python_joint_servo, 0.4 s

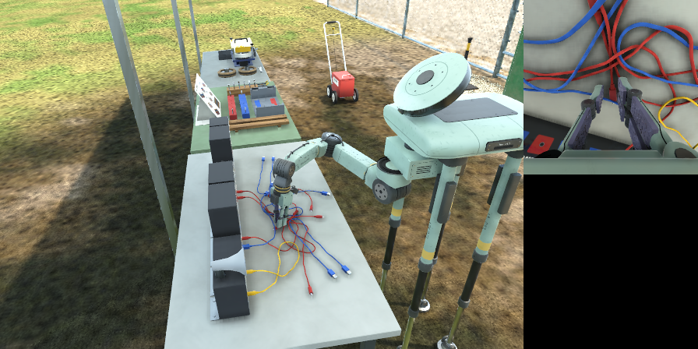R joints 69 97 -77 117 99 -89 20, 675 -54 853, 14 8 -99, -49 87 0, 23. Torso joints 571. Base. Camera 820 1087 1808, -7 -85 -53, -99 12 -7
arm.servo_j([1.212, 1.686, -1.352, 2.050, 1.722, -1.557, 0.348])
arm.gripper.move(0.023)
torso.move(0.571)
base.move(0.000, 0.000, 0.000)

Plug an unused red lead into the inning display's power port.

arm.servo_j([1.194, 1.705, -1.337, 2.026, 1.750, -1.586, 0.347])
